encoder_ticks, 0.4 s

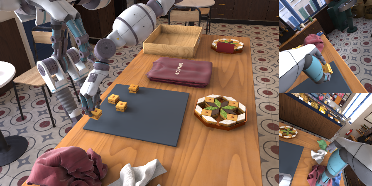R joints 25 109 11 127 -93 60 -134, 573 -391 406, 0 0 -100, 100 0 0, 119, tips 21 -14 152, 30 130 154, 6 130 155. L joints 117 7 -115 113 50 -38 54, 472 -274 75, 1 -1 -100, -28 96 -1, 20, tips 21 -30 153, 22 -87 154, 9 -54 88. Torso joints 478. Base. Camera 1122 -764 652, -53 65 -54, 79 61 -5
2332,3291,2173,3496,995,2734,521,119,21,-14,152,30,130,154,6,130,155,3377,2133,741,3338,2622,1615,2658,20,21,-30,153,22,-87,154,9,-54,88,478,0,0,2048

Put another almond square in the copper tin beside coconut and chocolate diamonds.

2332,3290,2172,3497,993,2734,521,119,21,-14,152,30,130,154,6,130,155,3394,2210,734,3349,2637,1620,2654,6,21,-34,152,23,-82,154,9,-54,83,478,0,0,2048
